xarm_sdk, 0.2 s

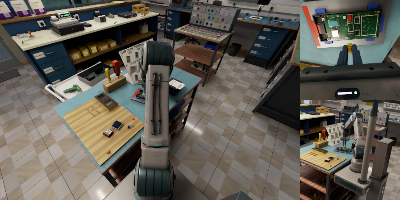R 492 -368 97, 0 0 -100, -92 -39 0, 11. Base. Camera -18 93 704, 51 -49 -70, -69 -72 0
arm.set_servo_cartesian([491.8, -368.1, 96.6, -179.9, 0.1, -67.2])
arm.set_gripper_position(81)
base.move(0.0, 0.0, 0.0)

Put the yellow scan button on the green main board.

arm.set_servo_cartesian([500.2, -401.3, 87.5, -180.0, 0.2, -67.6])
arm.set_gripper_position(66)
base.move(0.1, 0.0, 0.0)
